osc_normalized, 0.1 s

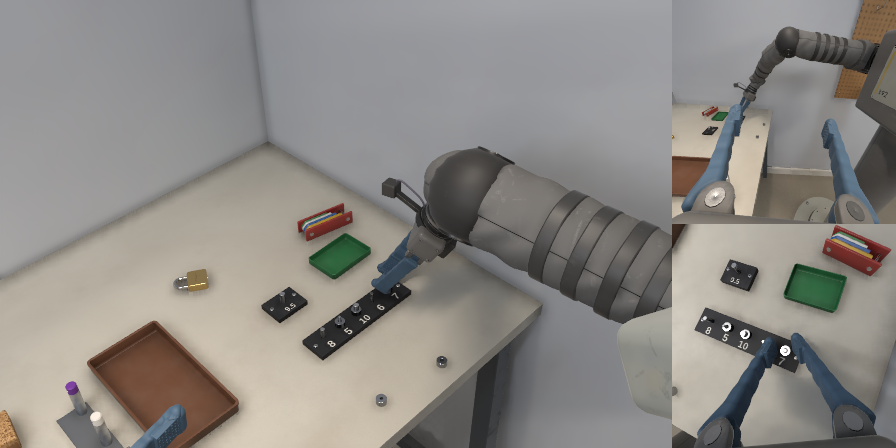R 681 -362 42, 46 26 -85, 48 -88 0, 24. L 420 143 319, -3 -100 -7, -100 3 -8, 124. Camera 63 299 902, 58 -52 -63, -70 -72 -5

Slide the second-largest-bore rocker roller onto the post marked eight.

[0.000, -0.001, -0.015, 0.000, 0.000, 0.000, 0.62, 0.000, 0.000, 0.000, 0.000, 0.000, 0.000, -1.00]
